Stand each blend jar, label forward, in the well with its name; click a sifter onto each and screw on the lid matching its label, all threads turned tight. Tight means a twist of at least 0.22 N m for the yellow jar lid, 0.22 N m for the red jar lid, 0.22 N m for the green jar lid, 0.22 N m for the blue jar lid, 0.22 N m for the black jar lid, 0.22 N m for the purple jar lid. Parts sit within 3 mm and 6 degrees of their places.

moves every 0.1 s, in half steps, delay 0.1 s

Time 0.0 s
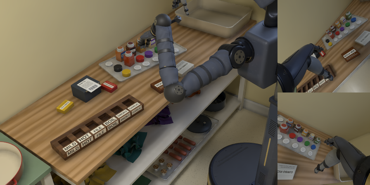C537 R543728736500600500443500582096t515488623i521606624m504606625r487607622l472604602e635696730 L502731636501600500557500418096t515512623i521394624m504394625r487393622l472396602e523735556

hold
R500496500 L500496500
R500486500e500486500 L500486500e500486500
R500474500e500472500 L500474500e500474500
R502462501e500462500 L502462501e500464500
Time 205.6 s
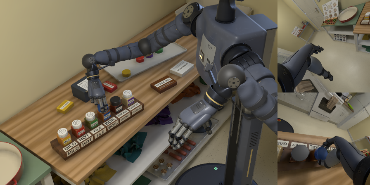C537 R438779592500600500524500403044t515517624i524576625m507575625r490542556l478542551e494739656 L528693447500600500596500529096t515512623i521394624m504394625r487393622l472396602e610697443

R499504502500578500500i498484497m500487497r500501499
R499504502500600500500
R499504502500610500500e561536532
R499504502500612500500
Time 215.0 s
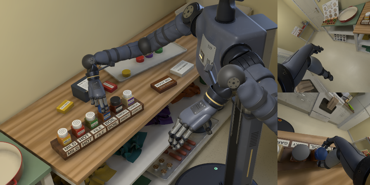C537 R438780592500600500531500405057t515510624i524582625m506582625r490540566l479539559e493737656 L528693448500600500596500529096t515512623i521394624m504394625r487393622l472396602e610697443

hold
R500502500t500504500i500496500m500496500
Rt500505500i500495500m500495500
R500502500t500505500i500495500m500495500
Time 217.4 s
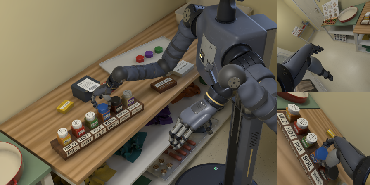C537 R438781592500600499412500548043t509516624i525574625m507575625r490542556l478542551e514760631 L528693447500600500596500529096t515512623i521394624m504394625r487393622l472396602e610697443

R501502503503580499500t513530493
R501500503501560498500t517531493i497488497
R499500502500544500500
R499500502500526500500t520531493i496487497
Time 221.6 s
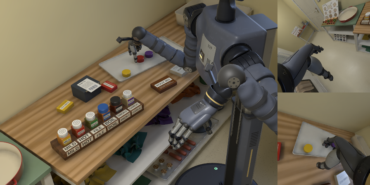C537 R476773697500600500475500597067t514505624i524588625m506588625r490540566l479539559e551765656 L528693448500600500596500529096t515512623i521394624m504394625r487393622l472396602e610697443

R542502614500506500500e524484543
R542506614503506499500e524482543
R542520616503508499500e522484536
R540538613502508501500e521486527
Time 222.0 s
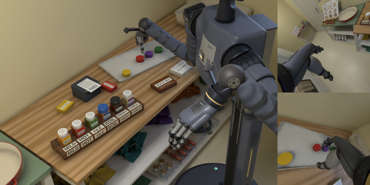C537 R485774719500600500479500598067t514505624i524588625m506588625r490540566l479539559e555762663 L528693448500600501596500529096t515512623i521394624m504394625r487393622l472396602e610697443

R538560608502506501500
R535576597502506501500
R526578571
R516568543502504501500
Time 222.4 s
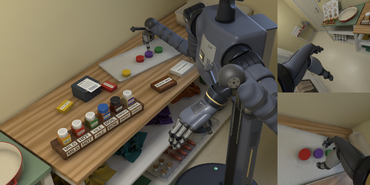C537 R494790743500600499484500599067t514505624i524588625m506588625r490540566l479539559e558759668 L528693448500600500596500529096t515512623i521394624m504394625r487393622l472396602e610697443

R507544519
R501522504
R499508497
R501504498
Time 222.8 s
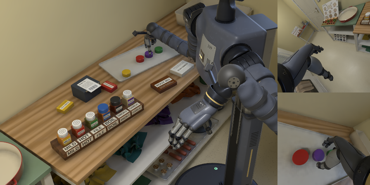C537 R495796746500600500485500599067t514505624i524588625m506588625r490540566l479539559e558759668 L528693447500600500596500529096t515512623i521394624m504394625r487393622l472396602e610697443

hold
hold
hold
R498506499t501506500i500494500m500495500
R499514497498500499500
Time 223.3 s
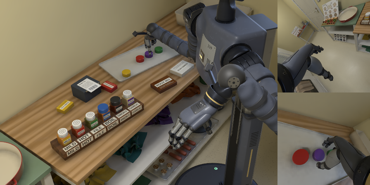C537 R495797746500600500485500599065t515506624i524586625m506587625r490540566l479539559e558760668 L528693448500600500596500529096t515512623i521394624m504394625r487393622l472396602e610697443

R501520498t500506500m500495500
R500522500t500505500i500495500m500495500
R500520500t500504500i500495500m500495500
R500514500t500504500i500495500m500495500
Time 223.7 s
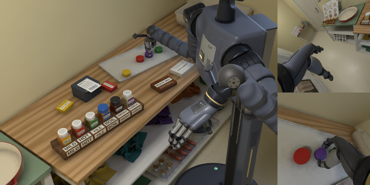C537 R495801745500600499485501599051t515514624i524579625m506580625r490540566l479539559e558760667 L528693448500600500596500529096t515512623i521394624m504394625r487393622l472396602e610697443

Rt500504500i500495500m500495500
Rt500499500i500495500m500495500
Rt500504500i499498500m500498500
Rt501516498i499494499m500495498r500500498l500500498
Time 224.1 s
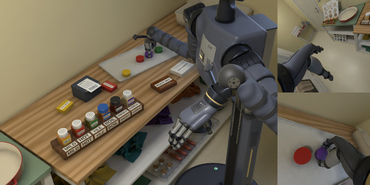C537 R494802745500600500485500599047t515513624i524575625m506576625r490540566l479539559e558760667 L528693448500600500596500529096t515512623i521394624m504394625r487393622l472396602e610697443

Rt502528494i499490498m500491497r500500497
Rt502530493i499487497m500488496l501500497
Rt502529493i498485497m500485496r500500497
Ri498484497r500500497l501501498
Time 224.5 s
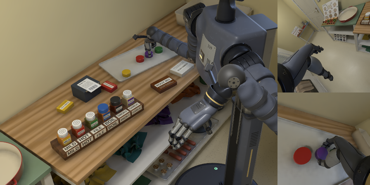C537 R494802745500600499485501599044t515517624i524575625m506576625r490540563l479539556e558760667 L528693448500600500596500529096t515512623i521394624m504394625r487393622l472396602e610697443

Rt503529493l500500498
R501492498500498500500r500500497l500500498
R498480493500494500500
R494452477500480500500r500501497l500501498
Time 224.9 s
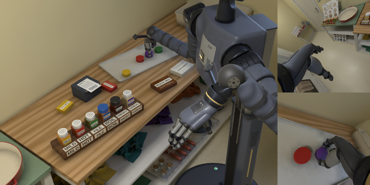C537 R495801745500600500484501599044t515516624i524575625m506576625r490540560l479540554e558760667 L528693448500600500596500529096t515512623i521394624m504394625r487393622l472396602e610697443

R492426460500466500500e542488513
R490408438500448500500
R485402420500432500500r500501498l500501498
R482414411500424500500
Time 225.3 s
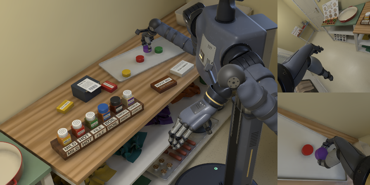C537 R492784734500600500454500589044t515516624i524575625m506576625r490541558l478541552e566758669 L528693448500600500596500529096t515512623i521394624m504394625r487393622l472396602e610697443

R480434410498420499500
R480462410498420499500r499502499
R480484408498420499500
R480496408497420501500
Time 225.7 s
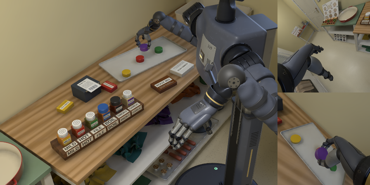C537 R487772712501600501409501541044t515516624i524575625m506576625r490543556l478542551e579750675 L528693448500600500596500529096t515512623i521394624m504394625r487393622l472396602e610697443

R480500408497420501500
R482500409497420501500
R480500408498420499500
R480500410498422499500
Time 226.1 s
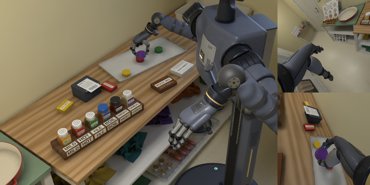C537 R483772692501600501402501482044t515516624i524575625m506576625r490543556l478542551e580745681 L528693448500600500596500529096t515512623i521394624m504394625r487393622l472396602e610697443

R480500410497422501500
R480502408497420501500
R480500408498420499500
R480500410498420499500
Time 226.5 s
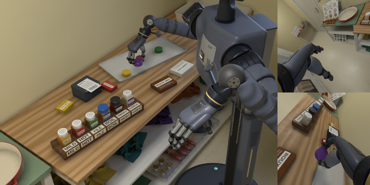C537 R479772672500600501429501430044t515516624i524575625m506576625r490543556l478542551e570740689 L528693448500600500596500529096t515512623i521394624m504394625r487393622l472396602e610697443

R480500410497422501500
R480500410497422501500
R480500408500422500500e396482518
R478498407500420500500e385482506
